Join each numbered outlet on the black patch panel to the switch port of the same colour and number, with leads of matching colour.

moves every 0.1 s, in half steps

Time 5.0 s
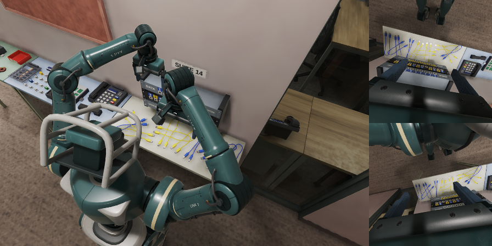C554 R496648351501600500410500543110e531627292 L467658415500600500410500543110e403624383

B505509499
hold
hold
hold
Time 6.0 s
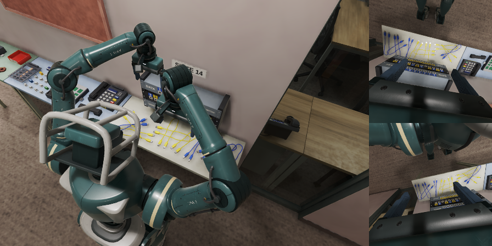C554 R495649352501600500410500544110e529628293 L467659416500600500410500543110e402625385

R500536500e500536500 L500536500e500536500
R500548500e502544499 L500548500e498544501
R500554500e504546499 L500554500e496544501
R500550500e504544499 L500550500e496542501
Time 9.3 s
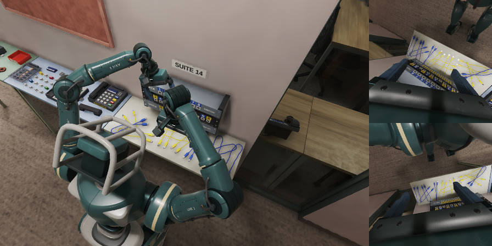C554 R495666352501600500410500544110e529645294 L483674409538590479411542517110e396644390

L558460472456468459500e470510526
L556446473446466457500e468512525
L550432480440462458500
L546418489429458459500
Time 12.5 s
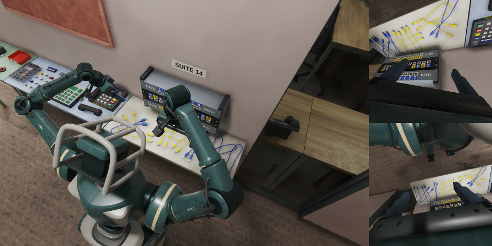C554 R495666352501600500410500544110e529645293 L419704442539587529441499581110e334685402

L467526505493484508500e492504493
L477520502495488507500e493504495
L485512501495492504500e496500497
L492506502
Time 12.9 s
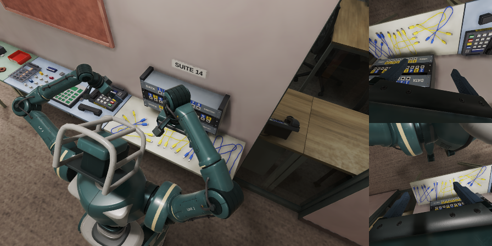C554 R495666352501600500410500544110e529645293 L415708443533590528434500576110e332686401

hold
hold
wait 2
R501500502501502502500
R503502501502504504500
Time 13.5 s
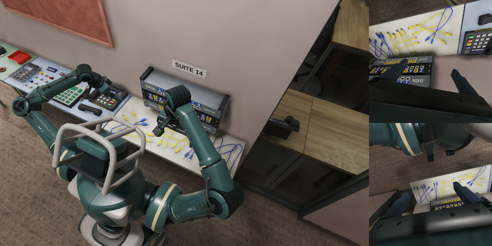C554 R495666352500600501410499545110e529645293 L414708443533590528435500576110e332686401

R507502501504508507500
R508500503505510511500e506508481
R511500504509514514500
R512502503511518517500e510514471
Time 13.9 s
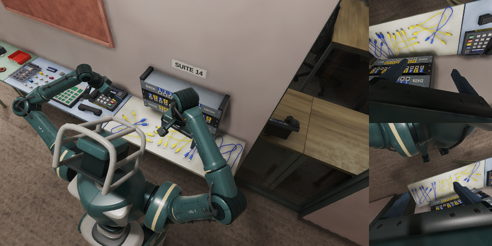C554 R497666353491599506415489552110e531646290 L414708443533590528435500576110e332686401

R516502506511522523500e515518466
R517500507513524527500e516520465
R520500508512526530500e520526464
R522498509514528533500e522530463
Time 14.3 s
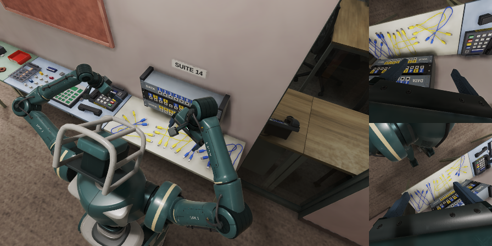C554 R501666354473595518431468565110e535651283 L414708443533590528435500576110e332686401

R528496511514530538500e525536459
R531496514514532542500e526540458
R532496516515534548500e528546457
R535492516515534553500e528552457
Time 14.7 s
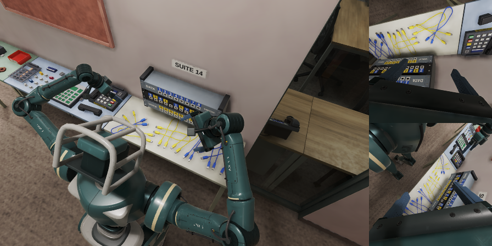C554 R508665358451578538463442573110e540660274 L415708443533590528435500576110e332686401

R540490518514534556500e530558461
R544492523512534561500e533564466
R545492525510532566500e533568471
R549492527507530570500e533572477
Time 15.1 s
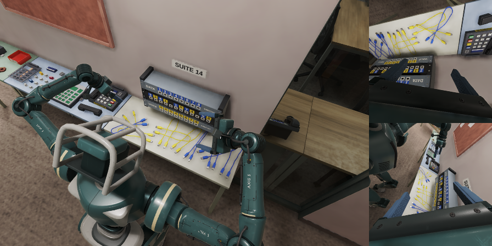C554 R518663362432546558513430570110e547673266 L415708443533590528435500576110e332686401

R551496531503528574500e532576484
R553502536500524578500e534582492
R551506542496520580500e534582501
R548512548493516581500
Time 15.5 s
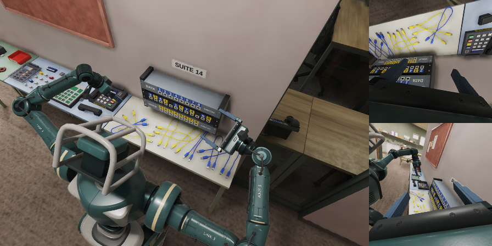C554 R529663370429504570561453565110e554690265 L415708443533590528435500576110e332686401

R542522555487512584500e530578521
R535532563482508582500e530578530
R524540573476504583500e531574541
R508548581472498580500e527570551
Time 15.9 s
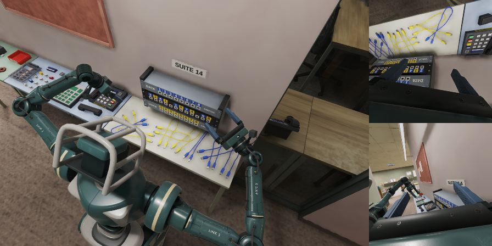C554 R536671384440473575576508564110e561707271 L415708443533590528435500576110e332686401

R493556586467494578500e524564559
R478560591462492577500e521552566
R465558593456490575500e517542567
R458560596448490576500e513532578
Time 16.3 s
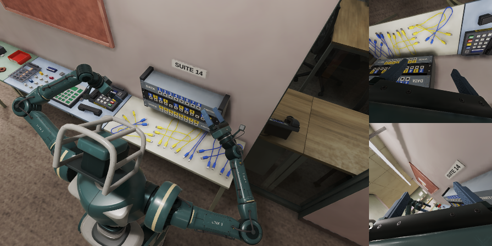C554 R531683404453465581551565557110e565719285 L414708443533590528435500576110e332686401

R457560594439494576500e511516573
R457564585431498574500
R460568568429500564500
R462572550429500555500e503478552
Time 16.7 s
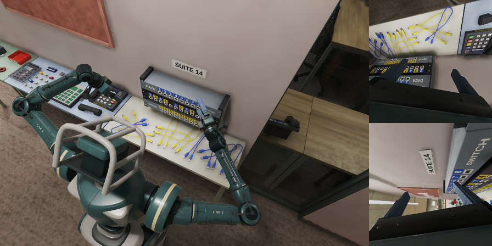C554 R522698421465488593505599515110e567720301 L414708443533590528435500576110e332686401

R460574533428502544500e503474543
R454580516426502536500e500468542
R454578496428502531500e501466533
R453580481430500525500e500464531
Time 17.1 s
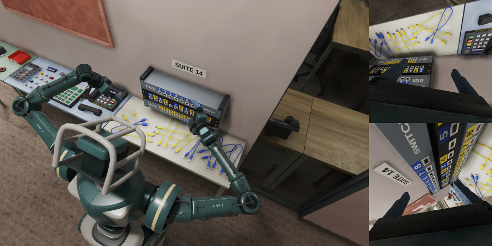C554 R512715423464528589478590463110e567714309 L414708443533590528434500576110e332686401

R451578468431500518500e496464529 Le500502500
R454570456435500512500e495464527 Le501500502
R457564443435498509500e494466525
R463556438441498507500e494468521
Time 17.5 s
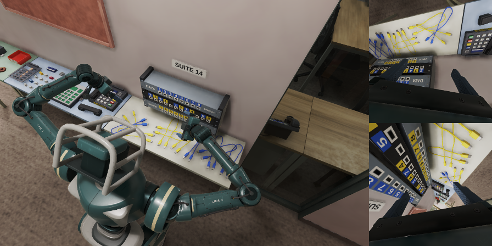C554 R502729413460563567471560426110e567707315 L414708443533590528435500576110e332686401

R468548435444498503500e494464519
R474538433449498500500e493468517
R481530434453500499500e495472512
R485524436458500496500e493472512
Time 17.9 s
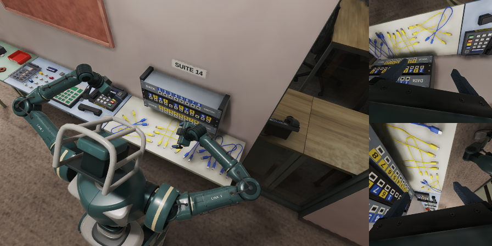C554 R497737398459582540471529409110e565700318 L415708443533590528435500576110e332686401

R488518444464498495500e494474510
R493514448467498496500e494480510
R495508458474498497500e495484507
R497506466479498497500e497486504
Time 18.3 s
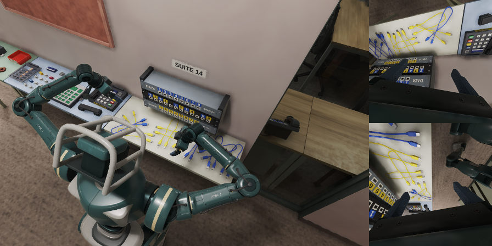C554 R495740388461590520473509404110e564695320 L415708443533590528435500576110e332686401

R497504475486500498500e496486502
R499502485490500498500e497492504
R500500491
hold
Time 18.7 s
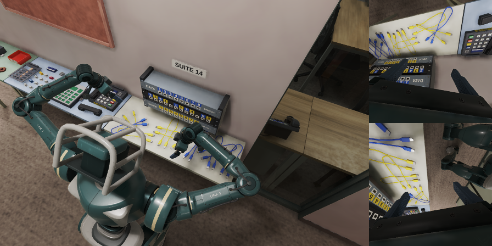C554 R495740385462592514473504404110e564694320 L415708443533590528435500576110e332686401

hold
hold
R500520509500498500460
R500538518500494500460
R500552522502482499460
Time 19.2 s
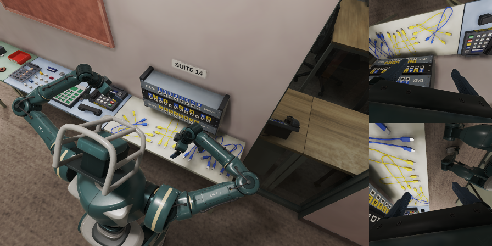C554 R495744387462592513475504403100e564695322 L414708443533590528435500576110e332686401

R499554525506468499460
R500552522508462498460
R499546521506462499460
R500542518506462499460e493520528
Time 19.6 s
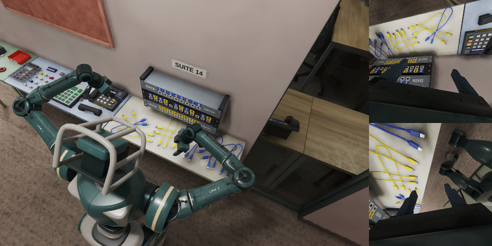C554 R495755391460591507501508400064e563702329 L415708443533590528435500576110e332686401

R500540518507462501462e493518526
R499538516507462501500
R501536515507462501500
R500536518507462501500
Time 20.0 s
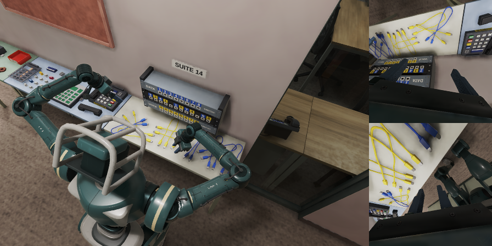C554 R495763395458591499529513405028e561706335 L414708443533590528435500576110e332686401

R500538518505464502500
R500542518505462502500
R501544520506462504500
R502550523506462504500e479528535
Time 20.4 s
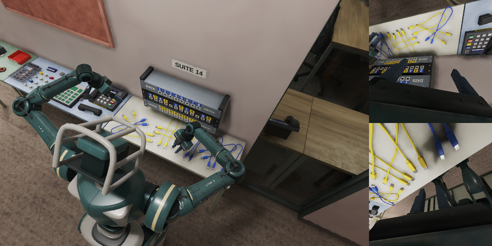C554 R495772399458590491554517417026e557713341 L414708443533590528435500576110e332686401

R503554525505464502500e475526539
R506552526503478501500e480524528
R507540523503492501500
R505524515
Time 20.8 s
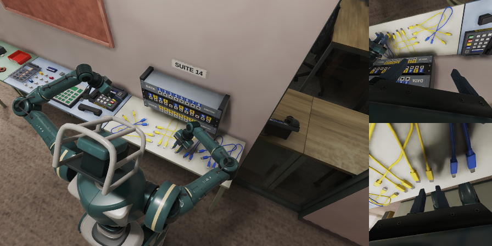C554 R496783404458590486567520428026e553718348 L414708443533590528435500576110e332686401

hold
hold
hold
hold
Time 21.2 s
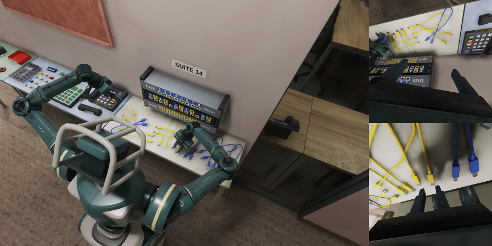C554 R496784405458590486567520429026e553719348 L415708443533590528435500576110e332686401

R507508501497500495500
R513518505495500489500
R512526507494502487500
R512528510496502487500
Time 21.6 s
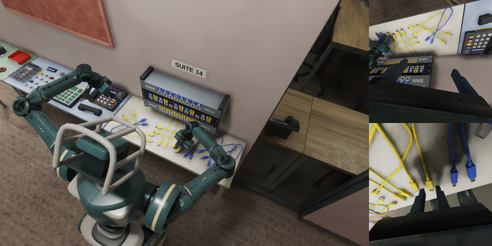C554 R498788406465592483568513427026e551719350 L414708443533590528435500576110e332686401

R509522509
R505514506498500496500
R504508503
hold
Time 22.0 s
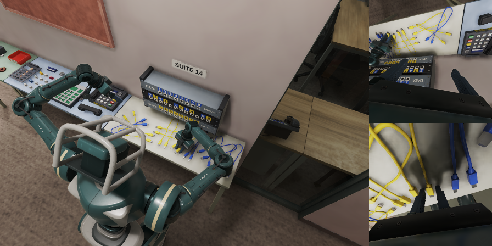C554 R500790407468593482568510427026e549720352 L414708443533590528435500576110e332686401

hold
R498500501500500500474
hold
R500500500
hold
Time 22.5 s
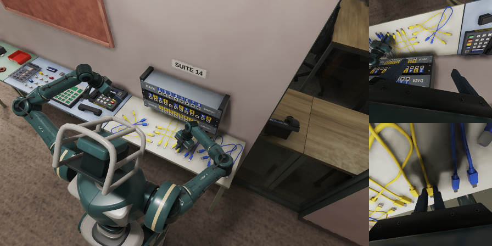C554 R499790407468593482568510427014e549720353 L414708443533590528435500576110e332686401

hold
hold
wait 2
R495484489 L513502496496494500460
R489466477 L527504491491488500460
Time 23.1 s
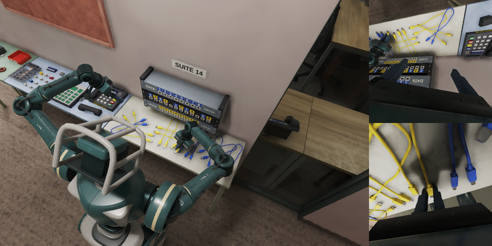C554 R499788406468593482568510427013e550719352 L416708443532591527432502574105e333685402

R485438469e518462482 L540504487486480498460
R482416467e519452480 L546504484480474496460
R486400476498504505500 L547506486477472498460
R489396487498508510500e515458480 L545506487477472498460e540464514
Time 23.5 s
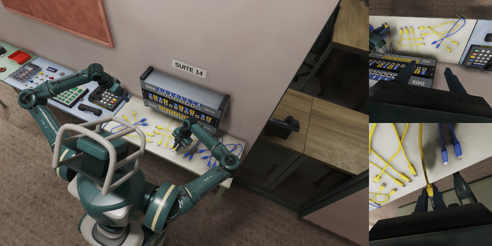C554 R496770400465592483566511426013e554711347 L426709440529594520420513558069e340679405

R495394498497512512500e511460481 L540504487479472497461e536468509
R496392502496514515500e509466482 L536502487479470497500
R498392505495518518500e507468483 L535504490479470497500
R497392508496520520500e508472480 L536506491479472497500
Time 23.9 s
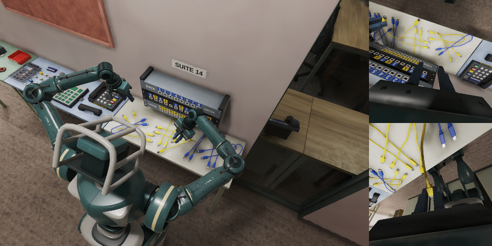C554 R495747401453587486555516418013e556703343 L434710437528595511410522537034e348672408

R497392508497520521500e506474484 L533506491478472495500
R498392510495522522500e504472485 L532504489478472495500
R501392511496524524500e504474485 L531502490479472497500
R501392511496524524500e504478485 L531502491477472498500
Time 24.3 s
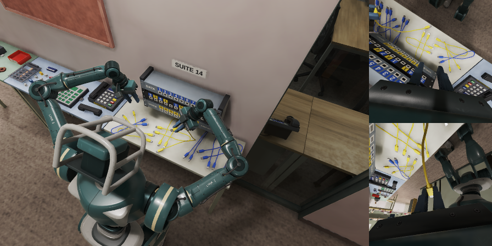C554 R495723403437578493537522410013e557697340 L441711435529596501405529513034e354670410

R499392512496524524500e503482488 L531504491477472498500
R500392513495526527500e501478488 L531504491479472497500
R500394513495526527500e501476484 L531504490479470497500
R499394512495526527500e501490493 L531504490479470497500
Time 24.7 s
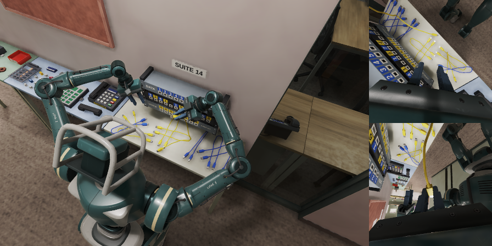C554 R494700405423564504515524404013e557692337 L448712433532594491406530487034e360668412

R499396512495526527500e501506502 L531504490479472497500
R500398513495526527500e499508507 L531502491478472495500
R500396513497526526500e496504511 L531502491478470495500
R500394513497526526500e495500512 L531504490479472497500
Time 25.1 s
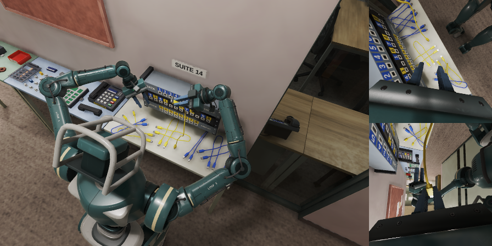C554 R494677408415549518492522403013e557693338 L454712431537592484412529462034e364668413

R502394513495526527500e492492511 L533504491479472497500e517510512
R503392514495526527500e489478505 L533504491477472498500e515518517
R500390513496524524500e486472509 L533504491477472498500e513516514
R500388513496524524500e483470511 L532502489479472497500e511514513
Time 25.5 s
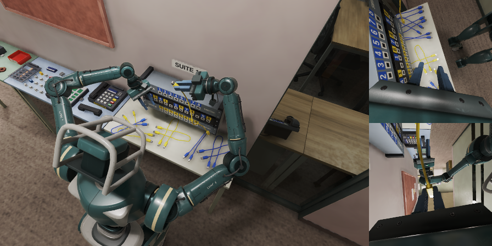C554 R495654411412534533470515406013e555689340 L462713429542588477423521440034e368670416

R500390513496524524500 L534502488479470497500e509516514
R500392513498522523500 L537504489478470495500e511514513
R500392513499520521500 L539504488478472495500e512514512
R501390515498520519500 L542504486479472497500e515516513
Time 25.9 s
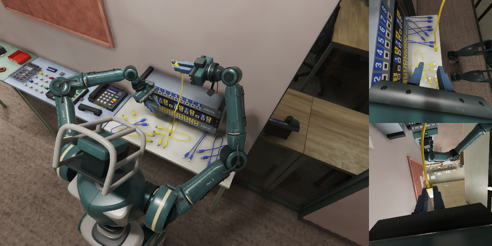C554 R495631413414520546454507411013e550679341 L470714426550582473438512422034e370673418

R500392513497518517500 L546504484477472498500e519512511
R500396513498516514500 L547504482479472497500e520510510
R501418511499512512500 L540502483483478497500e516514510
R499444507499508507500 L531500485488484499500e514508506
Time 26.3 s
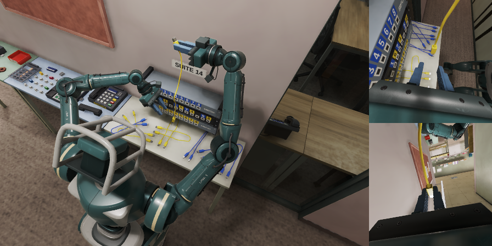C554 R495611416417513555445500417013e539666343 L479715422556577471454501411034e375676421

R502472504 L517500494495492498500
hold
L500500500
L500500500500500500500
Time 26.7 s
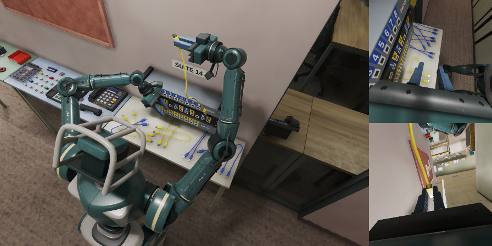C554 R495608416418512556444500417013e536663343 L480715422558577472456500410034e376676421

hold
R500500500
hold
hold
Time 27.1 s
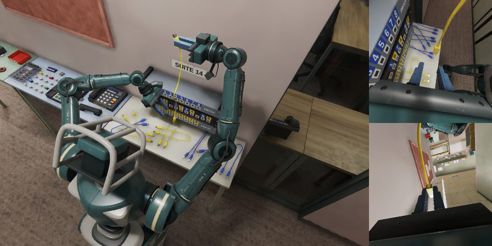C554 R495609416418512555444500417013e536663343 L480715422558577472456500410034e376676421

hold
hold
hold
hold
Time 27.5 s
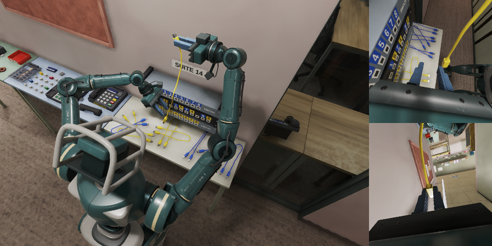C554 R495609416418512555444500417013e536663343 L480715422558577472456500410034e376676421

hold
hold
hold
hold
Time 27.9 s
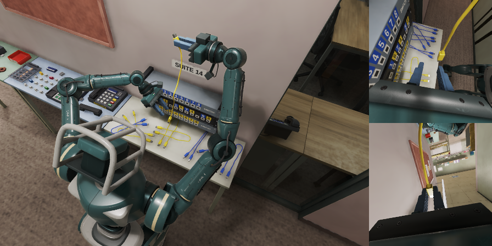C554 R495609416418512555444500417013e536663343 L480715422558577472456500410034e376676421

hold
hold
hold
hold
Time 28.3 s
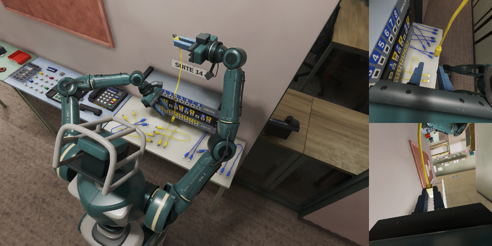C554 R495609416418512555444500417013e536663343 L480715422558577472456500410034e376676421

hold
hold
hold
hold
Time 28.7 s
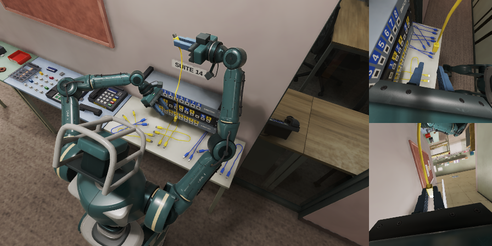C554 R495609416418512555444500417013e536663343 L480715422558577472456500410034e376676421

hold
hold
hold
hold
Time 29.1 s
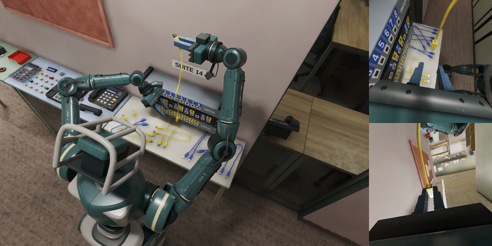C554 R495609416418512555444500417013e536663343 L480715422558577472456500410034e376676421

hold
hold
hold
hold
